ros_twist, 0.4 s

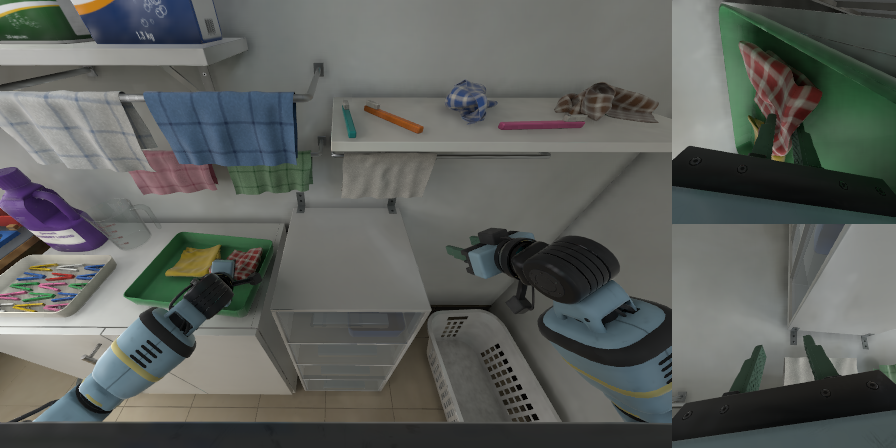R 490 -290 1014, 76 10 -64, -30 93 -20, 51. L 538 315 834, 71 25 -66, -69 9 -72, 22. Base. Head 0 43. Camera 151 0 1398, 73 0 -68, 0 -100 0

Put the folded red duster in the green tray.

right_twist: {linear: {x: 0.000, y: 0.000, z: 0.000}, angular: {x: 0.00, y: 0.00, z: 0.00}}
right_gripper: {position: 0.051}
left_twist: {linear: {x: -0.031, y: 0.001, z: 0.018}, angular: {x: 0.02, y: 0.01, z: 0.00}}
left_gripper: {position: 0.024}
cmd_vel: {linear: {x: 0.000, y: 0.000}, angular: {z: 0.000}}
head: {pan: 0.00, tilt: 0.00}
